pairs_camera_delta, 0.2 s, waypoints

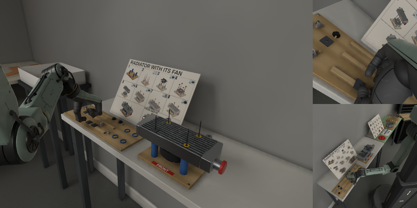R -302 71 885, -4 92 39, 65 -27 71, 13, tips 22 34 129, 23 79 130, 8 52 89, -13 48 79. Base. Camera 445, 4 -92 -39

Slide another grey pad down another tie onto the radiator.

position x=+0 y=+13 z=+4 grip=+1 thumb thumb_x=+0 thumb_y=+0 thumb_z=+0 index index_x=+0 index_y=+1 index_z=+0 middle middle_x=+0 middle_y=+0 middle_z=+0 ring ring_x=+0 ring_y=+0 ring_z=+0 | base forward=+0 left=+0 turn_left=+0.0
